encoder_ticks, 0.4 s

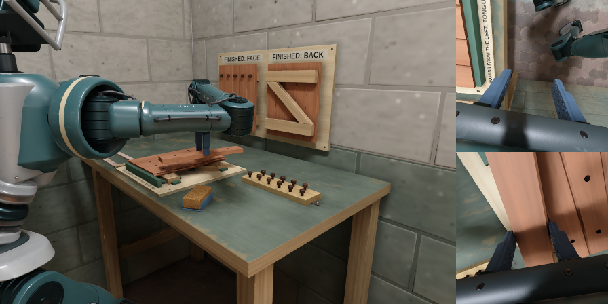R joints 85 58 -76 103 -90 100 -93, 454 -287 97, 0 0 -100, 67 74 0, 49. L joints 93 15 -80 123 -82 98 -19, 279 2 115, 1 0 -100, -80 61 0, 61. Torso joints 308. Base. Camera -481 -709 361, 91 32 -26, 33 -94 -1
3015,2707,1187,3221,1022,3191,993,49,3108,2216,1135,3445,1115,3158,1837,61,308,0,0,2048

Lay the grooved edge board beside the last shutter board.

2995,2719,1184,3214,1008,3174,840,39,3109,2216,1135,3445,1115,3158,1837,61,308,0,0,2048
